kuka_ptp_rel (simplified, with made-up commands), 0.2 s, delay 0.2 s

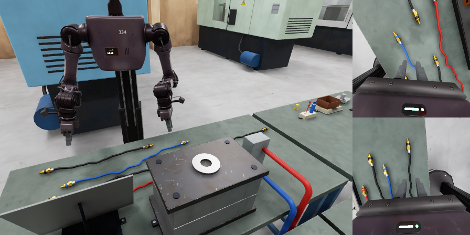R joints -1 18 -18 111 21 -106 76, 432 -242 1015, 6 -19 -98, -97 -23 -2, 24. L joints -14 12 -7 122 -3 -104 90, 374 246 1016, 5 18 -98, 97 -23 1, 24. Torso joints 934. Base. Camera 1238 149 1586, -85 13 -51, 14 99 1

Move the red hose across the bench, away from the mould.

R: PTP_REL {A1 0.17, A2 -0.06, A3 0.07, A4 -0.28, A5 -0.10, A6 -0.10, A7 -0.19}
L: PTP_REL {A1 0.20, A2 -0.20, A3 0.02, A4 -0.12, A5 -0.02, A6 -0.34, A7 -0.18}
